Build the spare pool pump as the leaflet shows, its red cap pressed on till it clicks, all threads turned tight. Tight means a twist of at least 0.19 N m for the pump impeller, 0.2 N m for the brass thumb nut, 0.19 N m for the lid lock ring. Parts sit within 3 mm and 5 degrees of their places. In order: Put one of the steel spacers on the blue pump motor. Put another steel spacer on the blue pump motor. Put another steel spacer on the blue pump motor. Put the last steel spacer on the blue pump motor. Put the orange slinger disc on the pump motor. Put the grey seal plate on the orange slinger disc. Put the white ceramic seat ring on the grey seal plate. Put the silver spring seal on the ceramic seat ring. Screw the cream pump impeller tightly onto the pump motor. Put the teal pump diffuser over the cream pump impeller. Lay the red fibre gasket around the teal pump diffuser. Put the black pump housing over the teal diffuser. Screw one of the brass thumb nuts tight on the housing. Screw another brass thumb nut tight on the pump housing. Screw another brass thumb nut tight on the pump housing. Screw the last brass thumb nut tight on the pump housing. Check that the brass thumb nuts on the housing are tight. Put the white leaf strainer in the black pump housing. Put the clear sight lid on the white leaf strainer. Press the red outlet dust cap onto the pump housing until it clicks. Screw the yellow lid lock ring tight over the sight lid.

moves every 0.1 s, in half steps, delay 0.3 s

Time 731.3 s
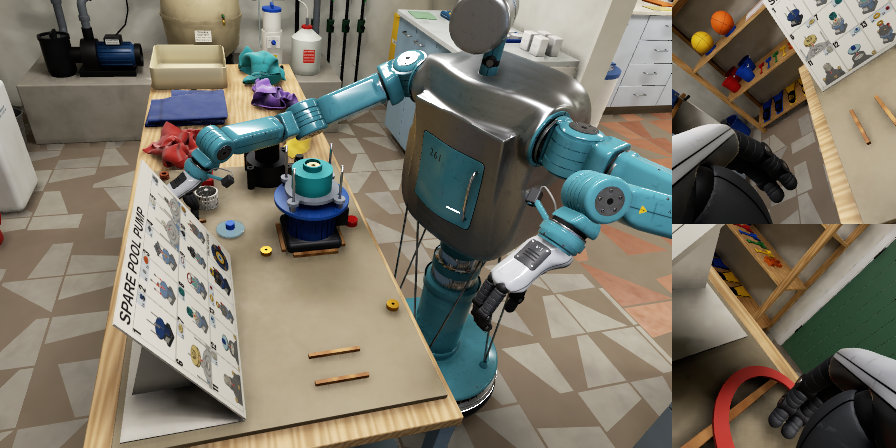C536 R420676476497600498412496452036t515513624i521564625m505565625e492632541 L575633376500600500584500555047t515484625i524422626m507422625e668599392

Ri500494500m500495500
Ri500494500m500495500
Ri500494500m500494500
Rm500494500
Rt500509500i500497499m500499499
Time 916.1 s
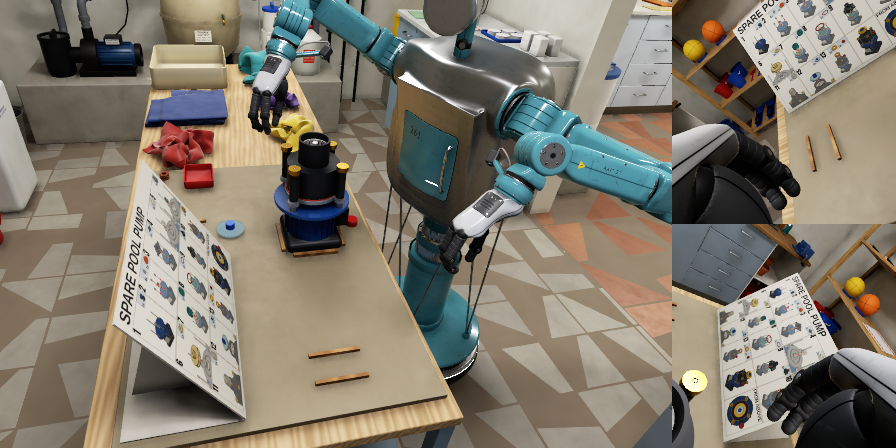C536 R469612484498600496457495410029t515525624i524569625m506570625e485565581 L568633406500600500583500555031t515476624i524430626m506430625e659602422

R458618502501490499500
R462618500503488500500t501499500
R463618501503490500500
R466610501501490499500e491566478
R472586501501492499500
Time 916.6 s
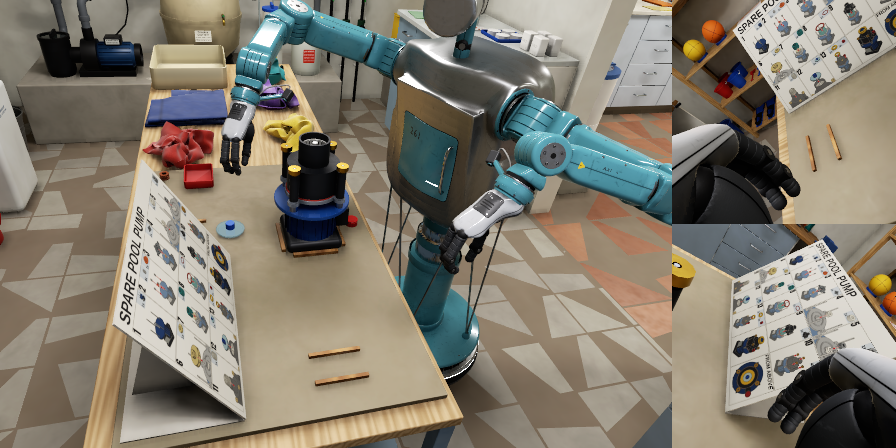C536 R455643484500600499467498406029t515525624i523569625m507569625e478583578 L568633406500600500583500555031t515476624i524430626m506430625e659602421

R480560501
R492532500500498500500
hold
hold
hold
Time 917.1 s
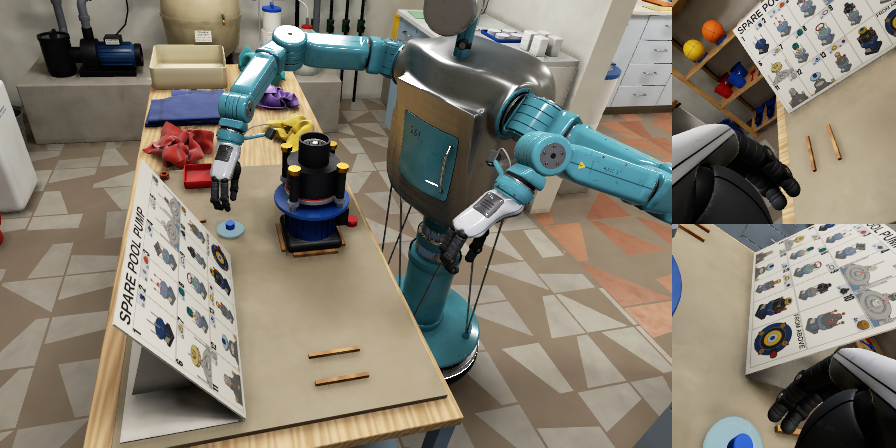C536 R449663484501600500472500404030t515524624i523569625m507569625e477595574 L568633406500600500583500555031t515476624i524430626m506430625e659602421

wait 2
R500518494
R501536487500500503500
R502546486
R504546487
R501542493
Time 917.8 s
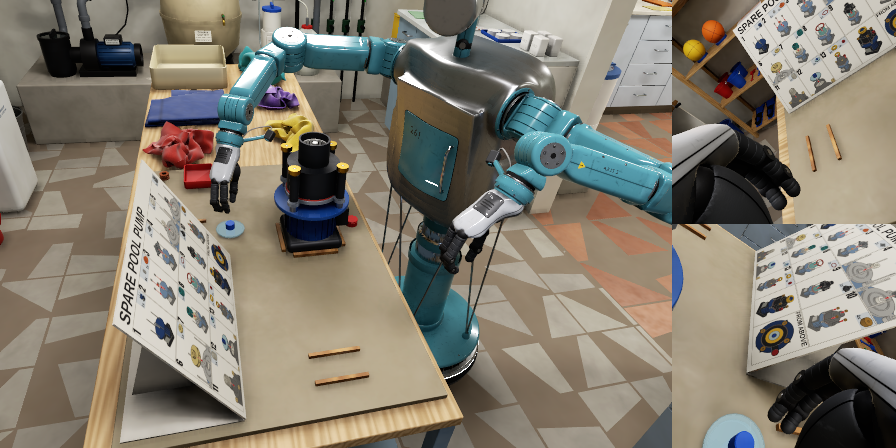C536 R449666484501600500473500404030t515524624i523569625m507569625e477599572 L568633406500600500583500555031t515476624i524430626m506430625e659602421

R500532497
R500518500
R500506500
hold
Rt500503500i500497500m500497500
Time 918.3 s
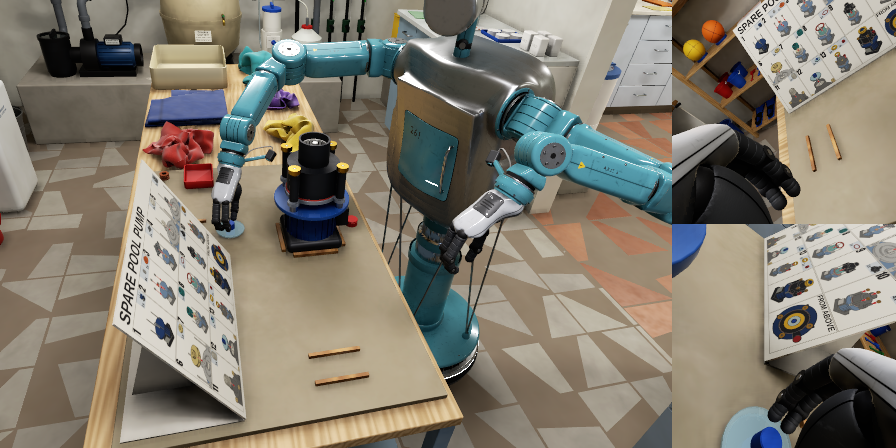C536 R449676482500600500473500404030t515524624i523569625m507569625e478604569 L567633406500600500583500555031t515476624i524430626m506430625e659602421

Rt500505500i500495500m500495500
Ri500495500m500495500
Rt500504500i500495500m500495500
Rt500504500i500495500m500495500
Rt500504500i500495500m500495500
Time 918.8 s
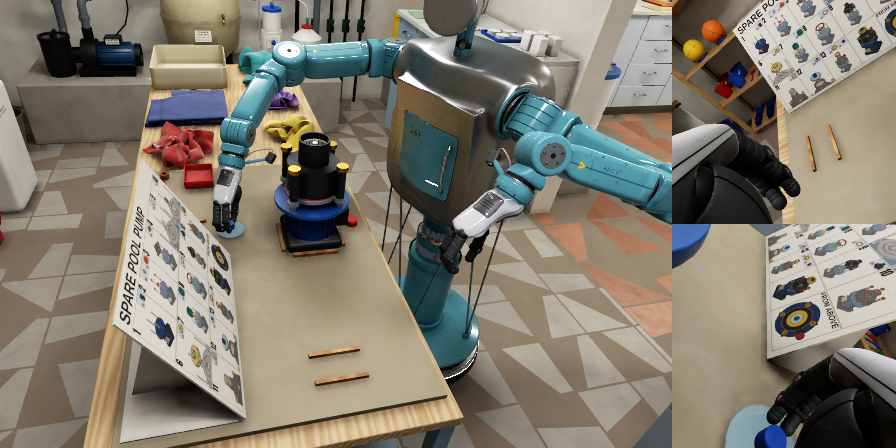C536 R449676482500600500473500404022t515528624i523565625m507565625e478604569 L568633406500600500583500555031t515476624i524430626m506430625e659602421

Rt500499500i500499500m500495500
Rt500502499i500498499m500499499
Rt500508498i499496498m499498498
Rt501513497i499494498m499497498
Rt501511498i499495499
Rm500496499
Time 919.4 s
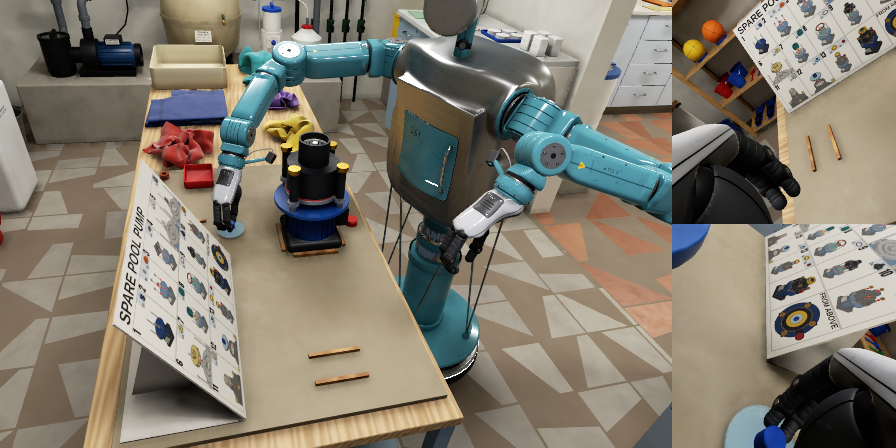C536 R449676482500600500473500404017t515529625i524561625m507560625e478604569 L568633406500600500583500555031t515476624i524430626m506430625e659602421

Rt501509497i499494498
Rt501510497
hold
R500496500t501511497m500496498
R501472501i499494498e499476504
R506442505m500495498
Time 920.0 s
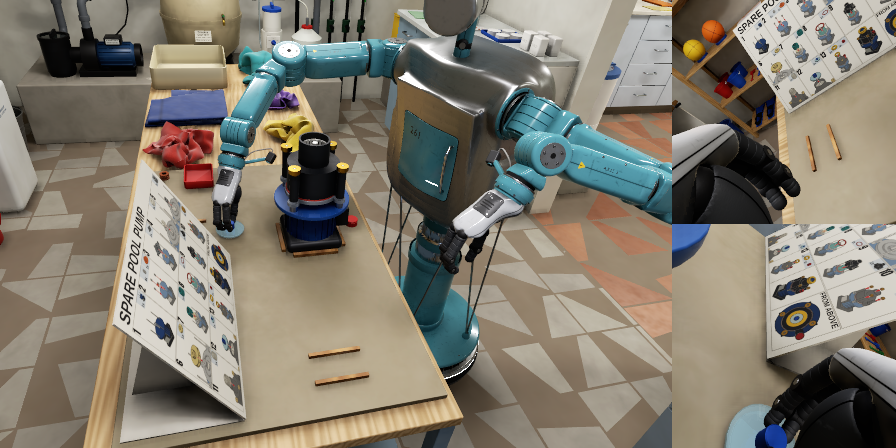C536 R449676482500600500473500404014t515531624i524561625m506560625e478604569 L567633406500600500583500555031t515476624i524430626m506430625e659602421

R515410516
R522388526t501512497i499493498
R527376530e502424551
R530374533t501513496e508426551
R530376533e510436545
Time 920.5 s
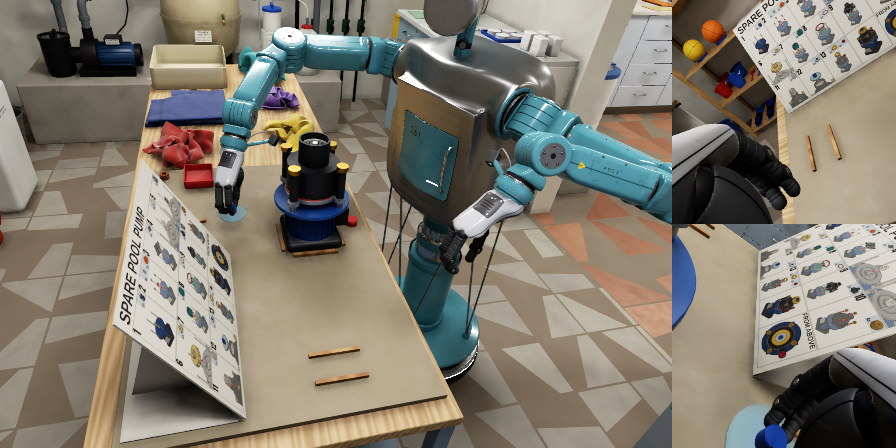C536 R451662484499600500473499404014t515531624i524561625m507560625e477597573 L567633406500600500583500555031t515476624i524430626m506430625e659602422

R530374533e514442540
R530376533e517444535
R531376531e520446529
R545380522e522448523
R564394507e523450510
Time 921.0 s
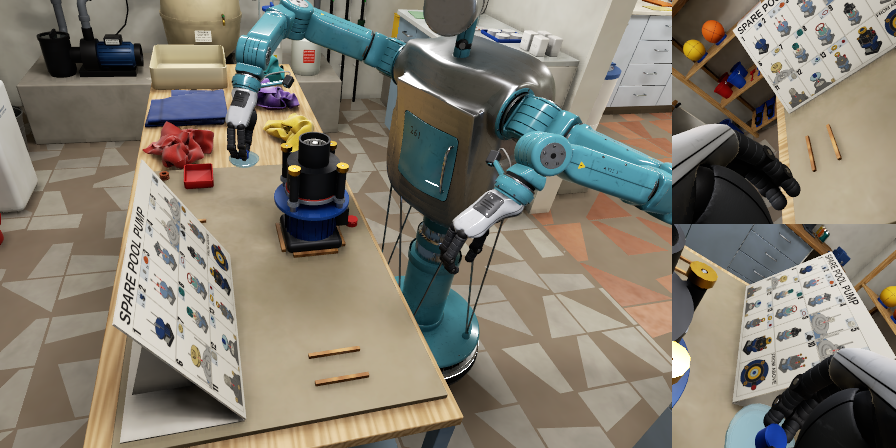C536 R460625493499600499473499404014t515531624i524561625m507560625e480575588 L567633406500600500583500555031t515476624i524430626m506430625e659602421

R590432482e522454491
R607472460e521458468
R611500447e521462454
R605512445e522466447
R585514456e518476451
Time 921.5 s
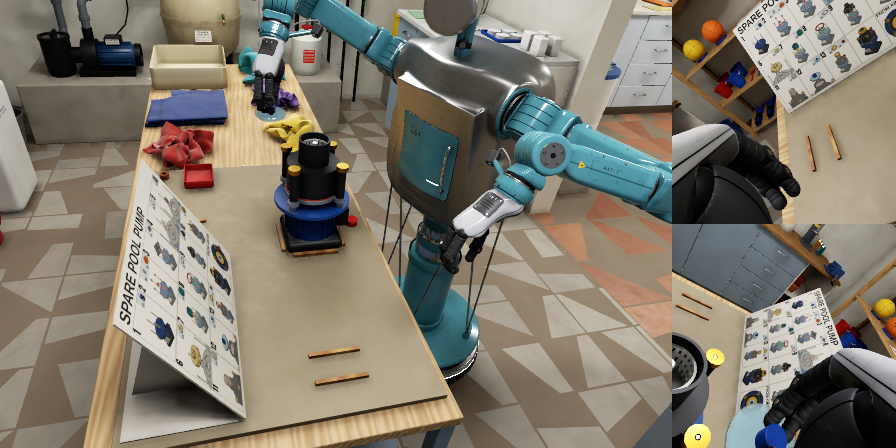C536 R480603492499600500473500404014t515531624i524561625m507560625e486563588 L568633406500600500583500555031t515476624i524430626m506430625e659602421

R558512469e514484464
R531506485
R510502495
hold
hold
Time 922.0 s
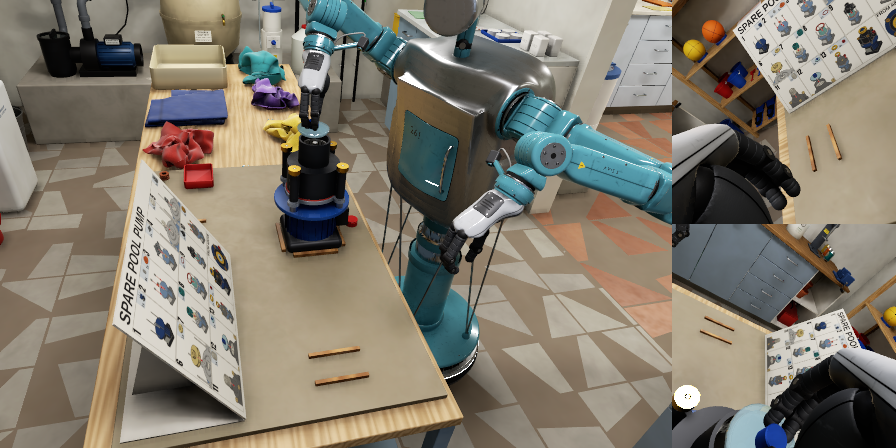C536 R499606482499600500473500404014t515531624i524561625m507560625e490557578 L568633406500600500583500555031t515476624i524430626m506430625e659602421

R499510501499500499500
R497520503497500497500
R497522503
R499518501
R500510500
hold
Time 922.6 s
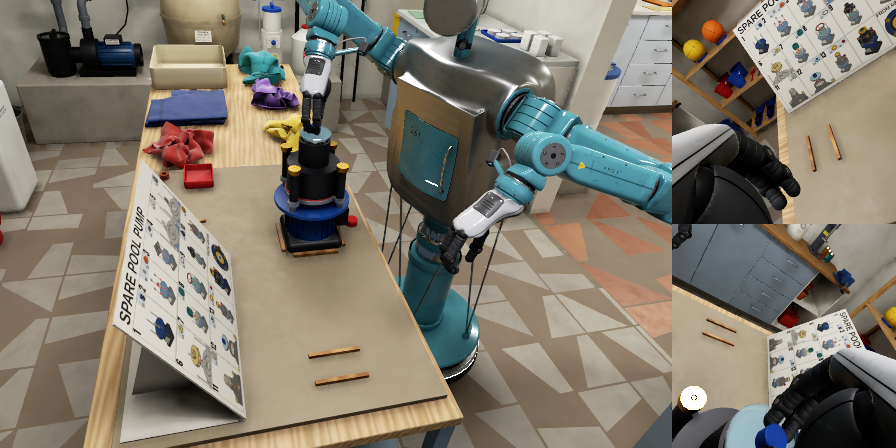C536 R499609483501600499473499404014t515531624i524561625m507560625e490557578 L567633406500600500583500555031t515476624i524430626m506430625e659602421

hold
R500500500t501509497i499494498m500496498
Rt500503499i500498499m500498499
Rt500499500i500501500m500501500
Rt500499500i500502500m500502500
Rt500499500i500502500m500502500
Rt500498500i500502500m500503500
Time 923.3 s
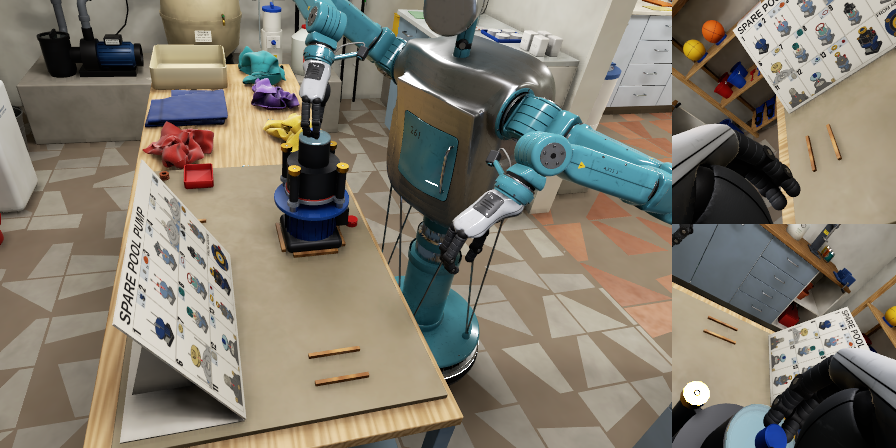C536 R499611483501600499473499404015t515530624i524561625m507560625e489558578 L568633406500600500583500555031t515476624i524430626m506430625e659602421

Rt500497500i500503500m500503500
Ri500504500m500503500
Rt500499500m500503500
hold
Ri499500500
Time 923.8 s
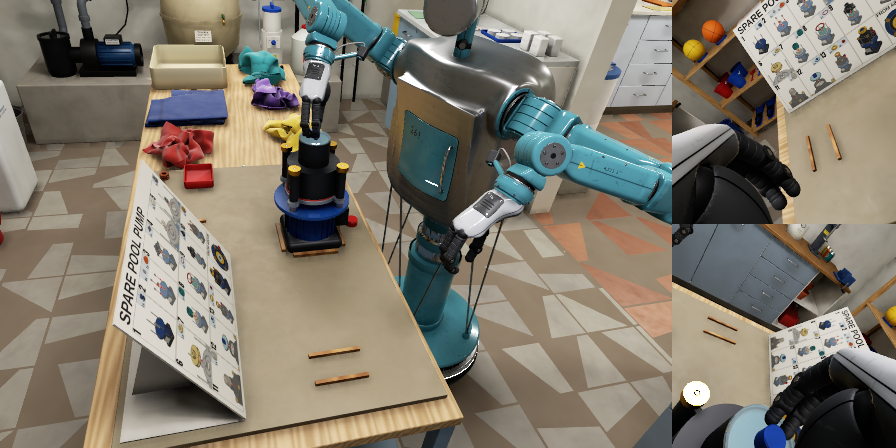C536 R499611483501600499473499404021t515528624i524564625m507564625e489558578 L568633406500600500583500555031t515476624i524430626m506430625e659602421

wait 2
R509478505499498501500t500495500i500506500m500506500
R522460515499494501500t500493500i500507500m500508500
R554468536500486500500i500506500e510482531
R583488558503476500500e507486542
R596508567503468500500e502496545
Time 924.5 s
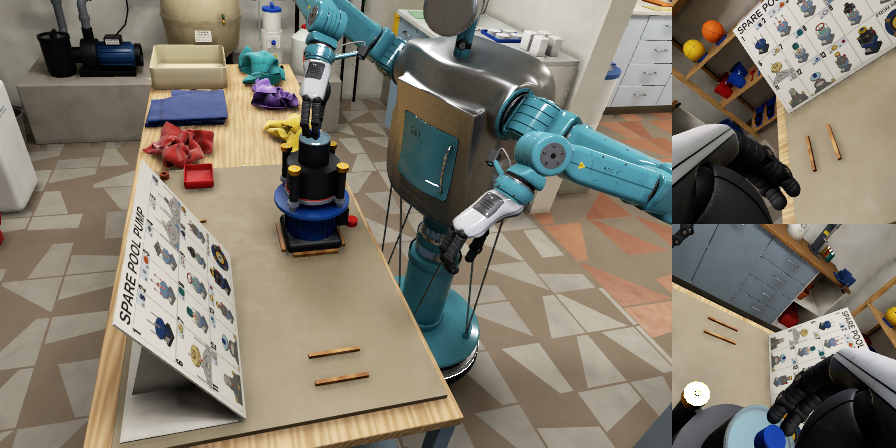C536 R500608483500600498474498403030t515524624i524570625m507570625e490557580 L567633406500600500583500555031t515476624i524430626m506430625e659602421

R595528566500466500500e497506538
R571564550500464500500e484524520
R545596531501462499500e472542498
R519616512503464497500e464558483
R500624500501468499500e465564473
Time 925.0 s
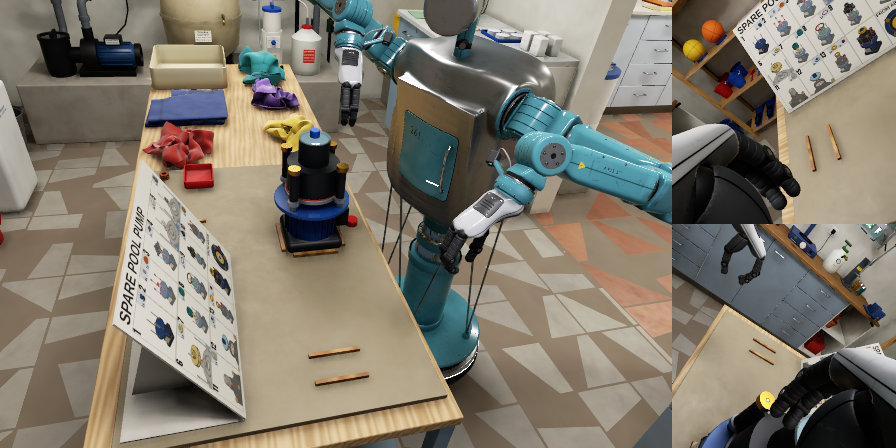C536 R522609498499600498499498400039t515520624i524574625m507575625e490557589 L568633406500600500583500555031t515476624i524430626m506430625e659602422

R494626495500470500500
R493622493500470500500
R491620495500472500500
R491614495500474500500e483568468
R493590496500478500500
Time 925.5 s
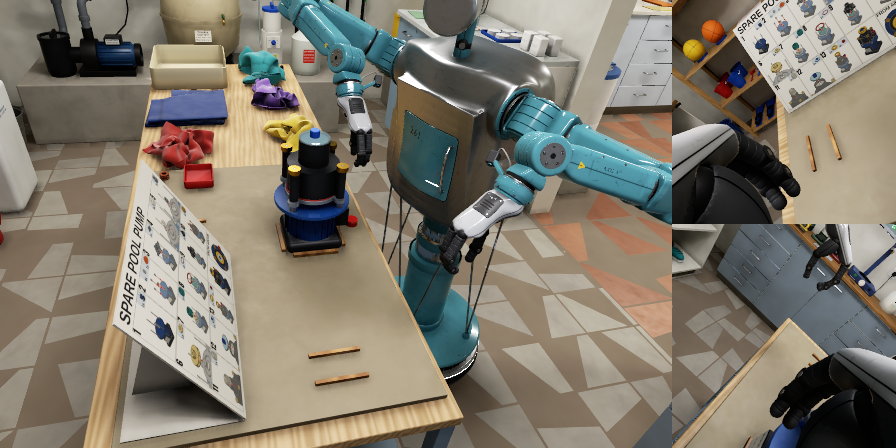C536 R525641500500600499530499405039t515520624i524574625m507575625e480575582 L568633406500600500583500555031t515476624i524430626m506430625e659602421

R494560497500486500500
R497530500500492500500
R499510499
hold
hold
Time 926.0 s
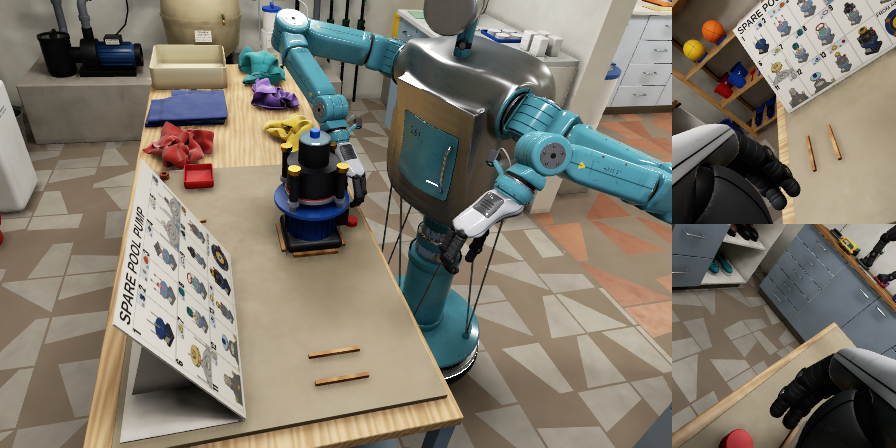C536 R523665499501600500548500412039t515520624i524574625m507575625e478588577 L568633406500600500583500555031t515476624i524430626m506430625e659602422

R506518497501502501500
R511536494
R514546491
R511548491499500501500
R507544495
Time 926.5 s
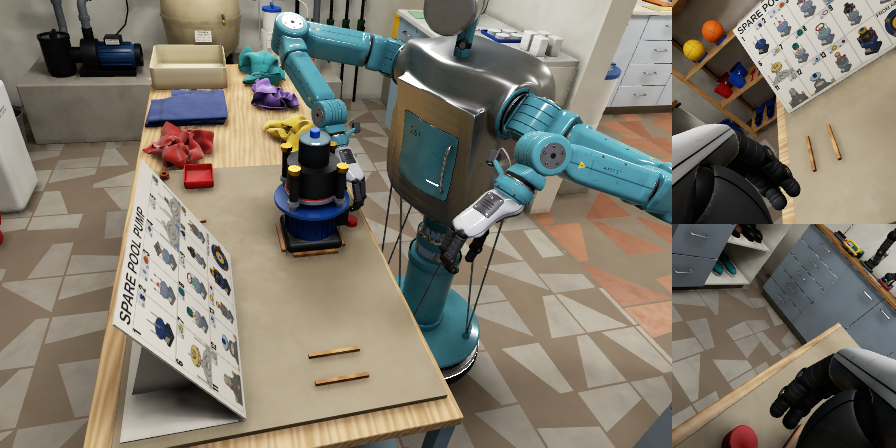C536 R524668499500600500548500412039t515520624i524574625m507575625e478590574 L568633406500600500583500555031t515476624i524430626m506430625e659602422

R503534500
R500520500
hold
hold
Rt500503500i500497500m500497500
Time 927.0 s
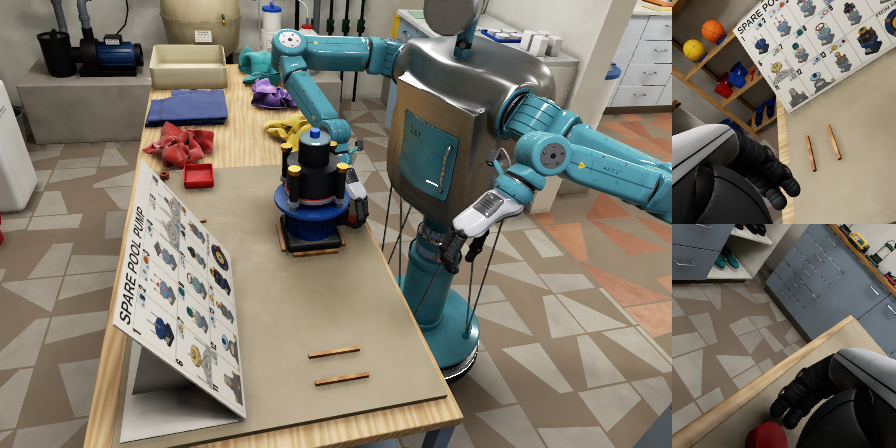C536 R526679497500600500548500412039t515520624i524574625m507575625e477599572 L567633406500600500583500555031t515476624i524430626m506430625e659602421

Rt500505500i500495500m500495500
Rt500505500i500495500m500495500
Rt500504500i500495500m500495500
Rt500504500i500495500m500495500
Ri500495500m500495500
Rt500499500i500500499m500495500
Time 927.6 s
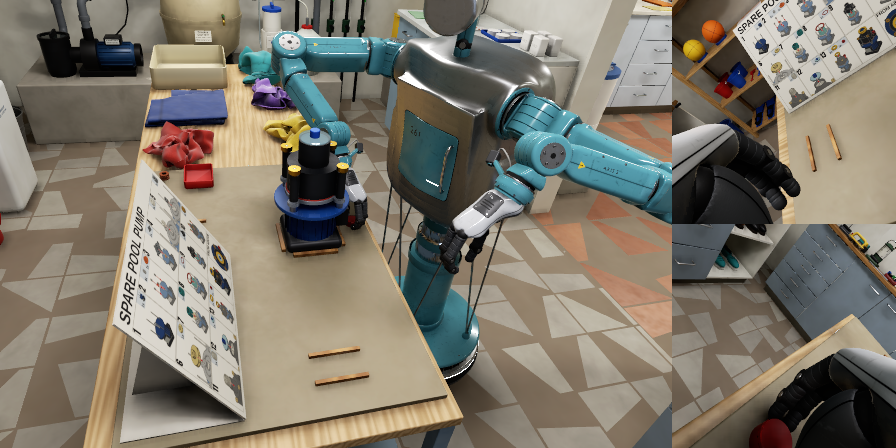C536 R526679497500600500548500412031t515524624i524570625m507570625e477599572 L568633406500600500583500555031t515476624i524430626m506430625e659602422

Rt501506499i500497499m500498499
Rt502517496i499492498m499494497
Rt502526492i498488497m499491496
Rt502526491i498487496m499489495
Rt502526491i498486496m500488495
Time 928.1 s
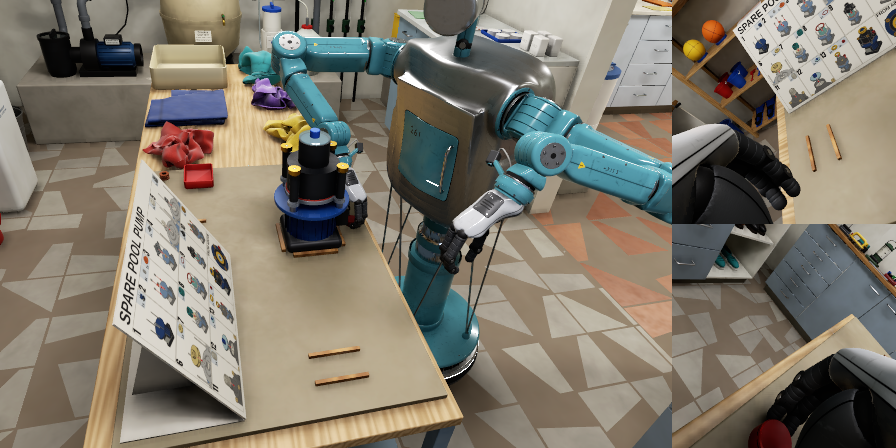C536 R526679497500600500548500412027t515524625i524567625m507565626e477599572 L568633406500600500583500555031t515476624i524430626m506430625e659602422

Ri498485496
hold
hold
R500472503500502500500
R502442507500504500500e499456516
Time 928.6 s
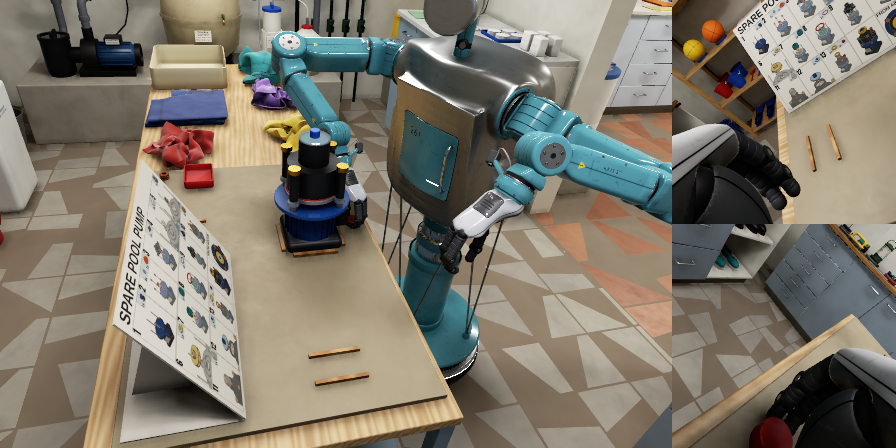C536 R526679497500600500548500412023t515527624i524566625m507565625e477599572 L568633406500600500583500555031t515476624i524430626m506430625e659602422

R502412518500512500500e501436531
R503392530500520500500e503430549
R503380535500524500500e509426558
R504378537501524499500e517424562
R504376537501524499500e524424563
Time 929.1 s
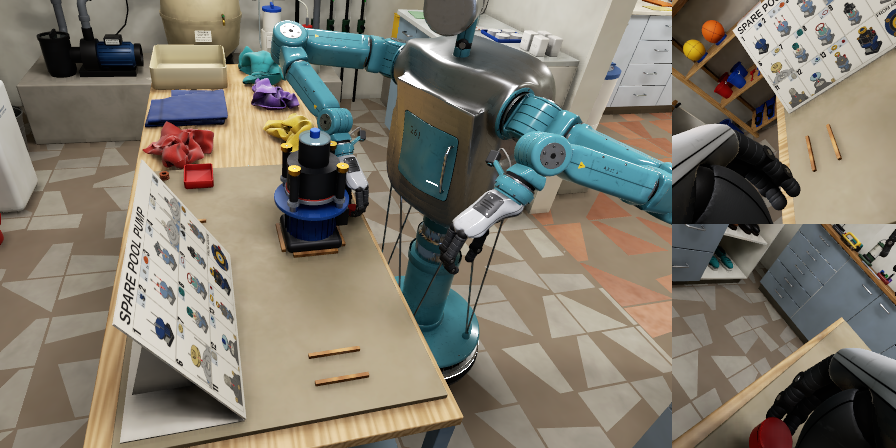C536 R526665500499600500542500409023t515527624i524566626m507565625e478587579 L567633406500600500583500555031t515476624i524430626m506430625e659602422

R504376537501524501500
R503378538501524501500
R503376538501526499500
R504376537501526499500e541448559
R504376537501524499500e543452551
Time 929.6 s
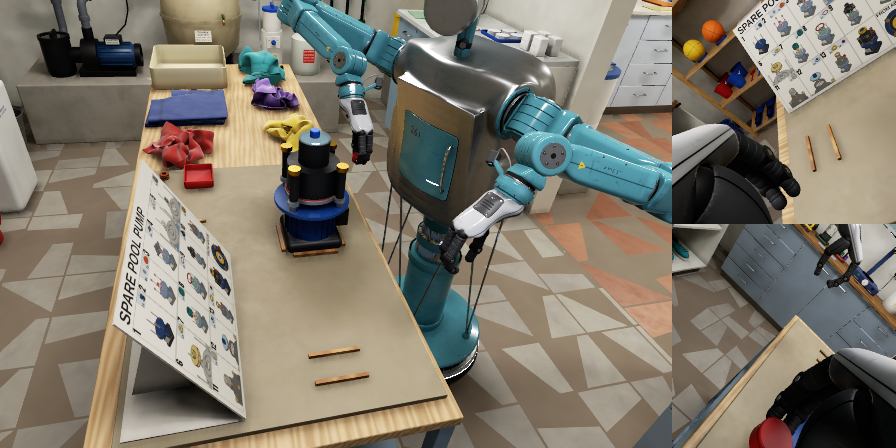C536 R527631510499600500520500402023t515527624i524566626m507565625e484568596 L568633406500600500583500555031t515476624i524430626m506430625e659602422

R503374535501524499500
R503374535501524499500e528474529
R503374535500524500500e517482511
R503374535500524500500e513482495
R504376537503526500500t504525491e512476484
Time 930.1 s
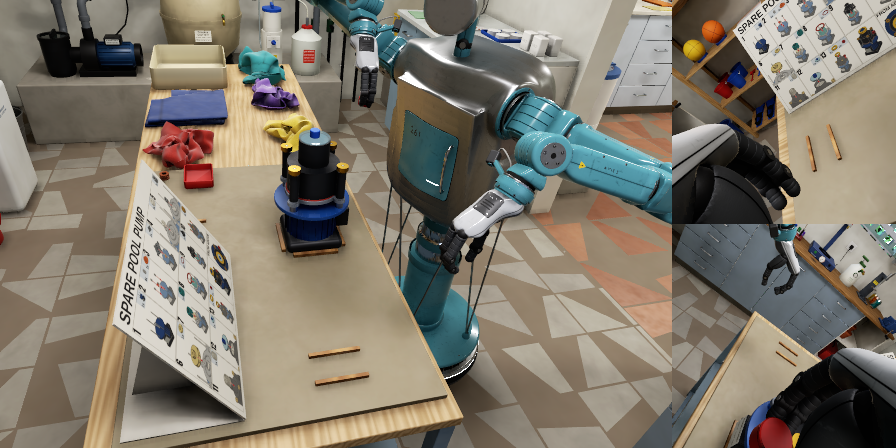C536 R527601519499600500499500400023t514527624i524566626m507565625e493559608 L568633406500600500583500555031t515476624i524430626m506430625e659601422

R503376538503526500500e516470474
R500376541501526499500e520466472
R495382547500528500500
R480404566500528500500
R460432572501528501500
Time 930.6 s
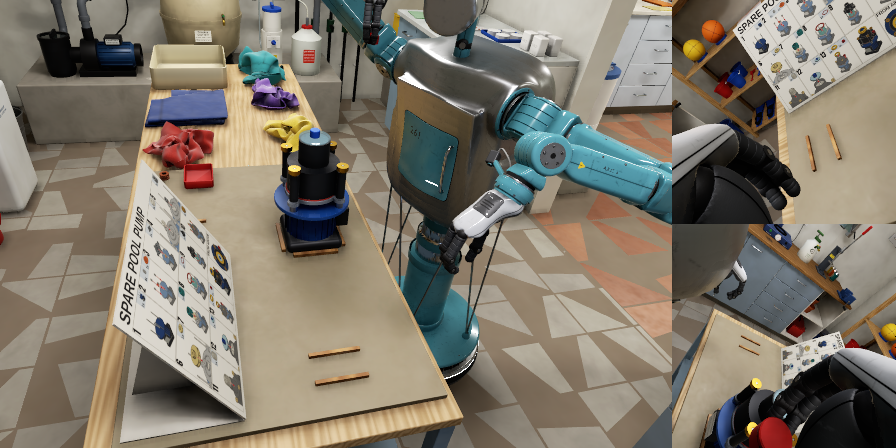C536 R528568529499600500476500403023t515527624i524566626m507565625e497553607 L568633406500600500583500555031t515476624i524430626m506430625e659602421

R432464524503530500500
R412488460501534499500
R412498413500532500500
R421502394501528501500e499480431
R426510391501526501500e501482425
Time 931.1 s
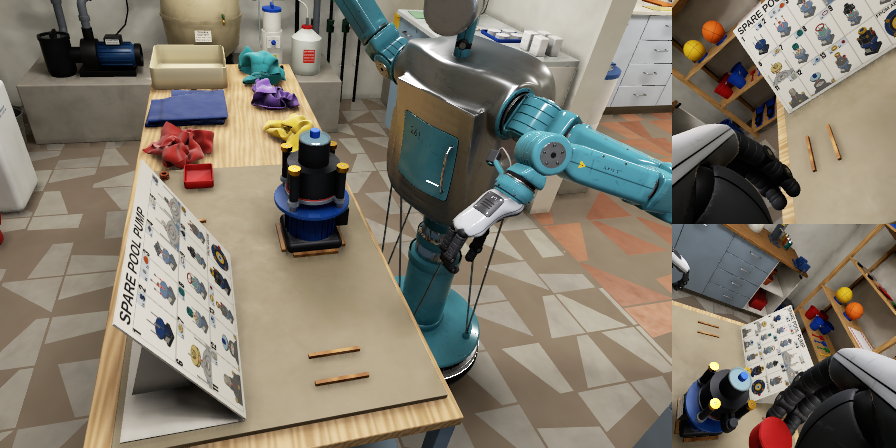C536 R520546543500600500451499413023t515527624i524566626m507565625e502548608 L568632407500600500583500555031t515476624i524430626m506430625e659602421

R431524395499528501500e497490427
R440560412499530501500e487506447
R455594434499532501500
R475616466499530501500
R490626488499528501500
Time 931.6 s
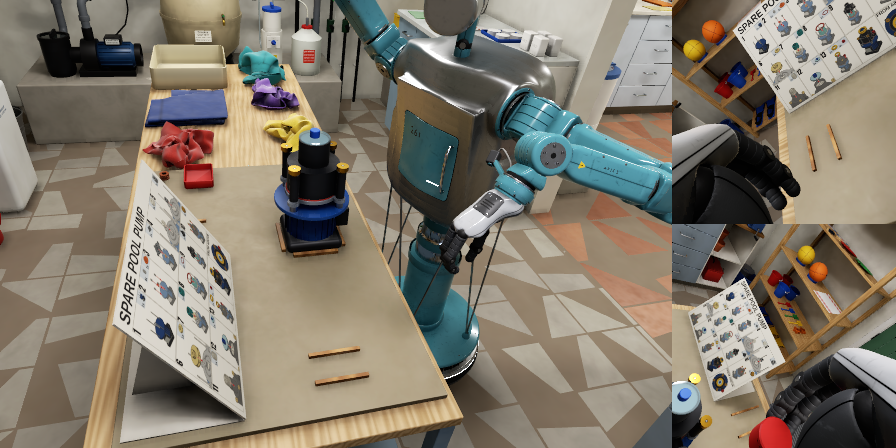C536 R499548518500600501430501429023t515527624i524566626m507565625e501544591 L568633406500600500583500555031t515476624i524430626m506430625e659602421

R497630497499526501500e478526515
R500630500500524500500e485518508
R500628500500524500500e481522496
R500628500500524500500e480526484
R500626500500524500500e478528474
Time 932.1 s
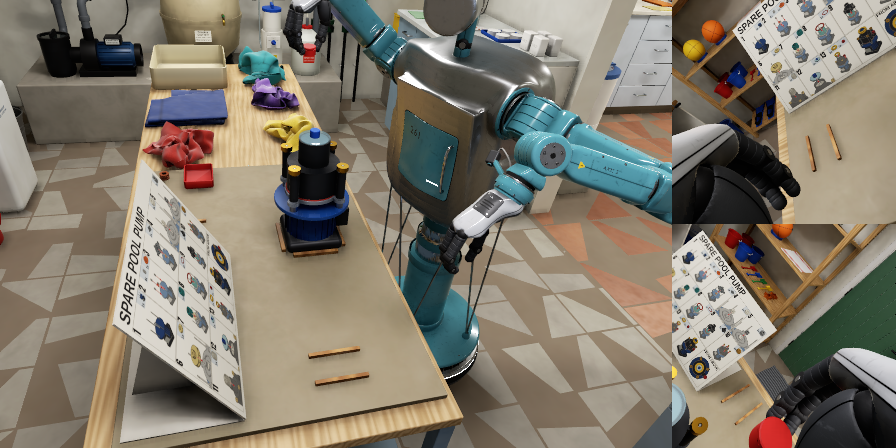C536 R493578509499600500413499451023t516527624i524566626m507565625e494551589 L567633406500600500583500555031t515476624i524430626m506430625e659602421

R500618500499522499500e480530465
R500594500499518499500e486524468
R500566500500514500500
R500532500
hold
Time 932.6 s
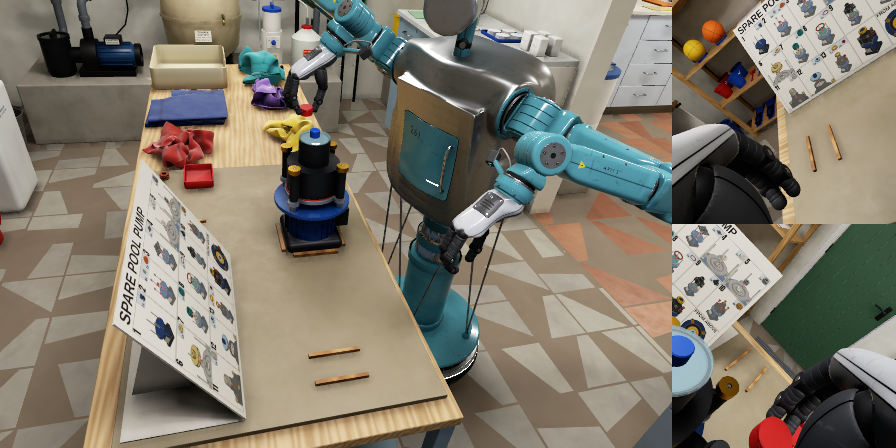C536 R493615509500600500404500472023t516527624i524566626m507565625e488559582 L568633406500600500583500555031t515476624i524430626m506430625e659602422

R500500500
R500500500
hold
R503508494496500499500
R502516489493500499500
R504518487493500499500
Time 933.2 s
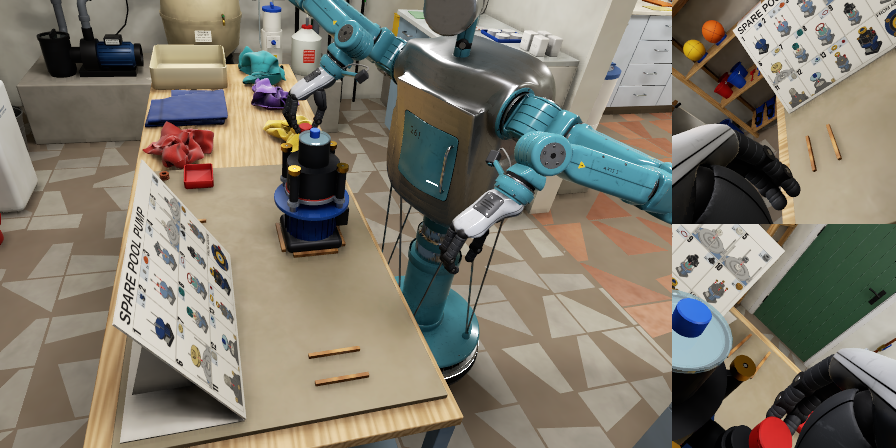C536 R493621509499600500403499477023t516527624i524566626m507565625e488560580 L567633406500600500583500555031t515476624i524430626m506430625e659602422

R504518487493500499500
R501516493
R501516499497500500500t502525492i498485495m499489496
R500514500
R500514500
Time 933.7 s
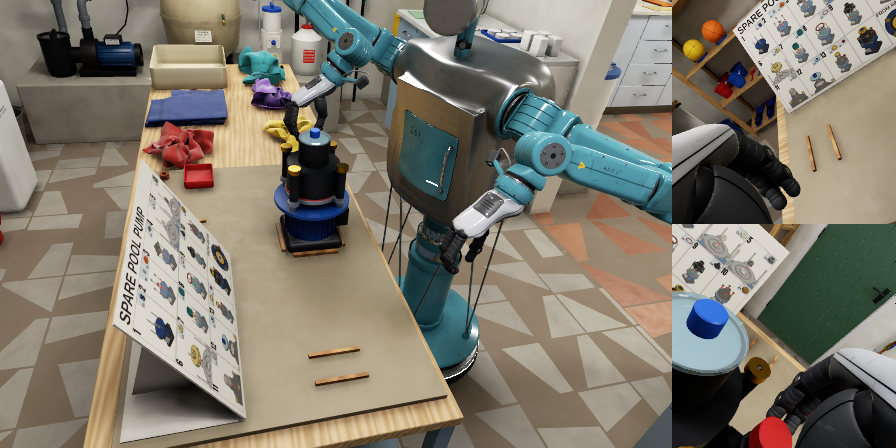C536 R494625506500600495403499477023t516527624i524566626m507565625e487562579 L568633406500600500583500555031t515476624i524430626m506430625e659602421

hold
hold
hold
R500508500
R500512500
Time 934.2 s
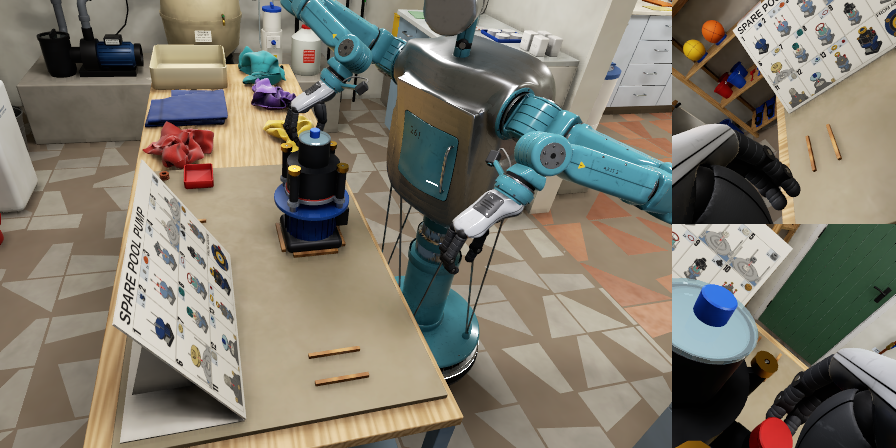C536 R494628506500600494403499477023t515527624i524566626m506565625e486564578 L567633406500600500583500555031t515476624i524430626m506430625e659602421

R500516500
R500520500
hold
R501516501
R501510501
R501502501
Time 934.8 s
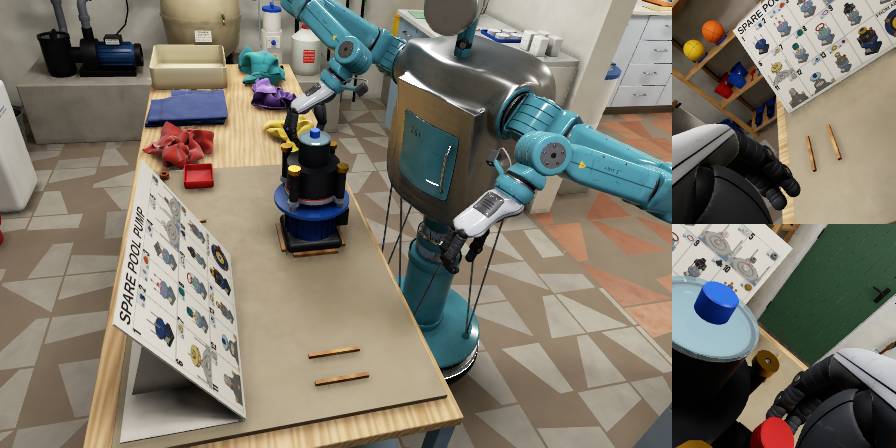C536 R494629505499600493403498477023t514527624i524566625m506565625e485565578 L568633406500600500583500555031t515476624i524430626m506430625e659602422

R501496501
R501494501
R501494501
hold
hold
R501500501
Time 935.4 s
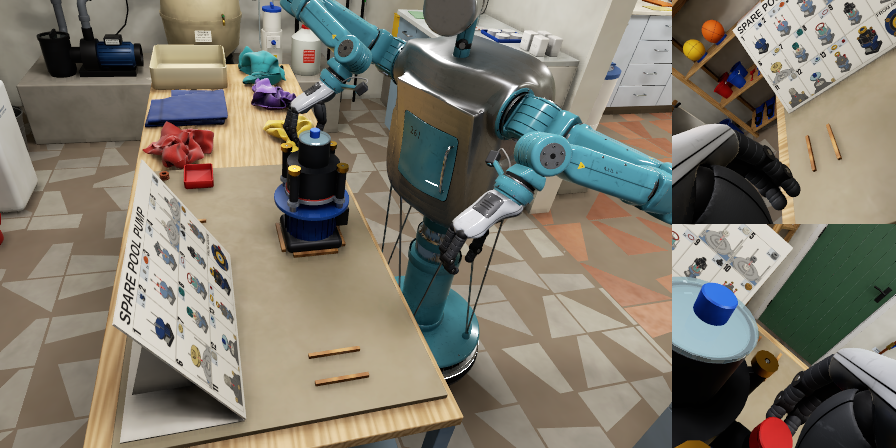C536 R494628506500600494403499477023t515527624i524566625m506565625e485564578 L567633406500600500583500555031t515476624i524430626m506430625e659602421

hold
hold
hold
R500500500
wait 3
Rt503518495i498489497m500492498
Rt501505499i499497499m500498499
Rt500499500i500501500m500501500
Rt500499500i500501500m500501500
Rt500499500i500502500m500502500
Rt500498500i500502500m500502500
Rt500496500i500505500m500505500
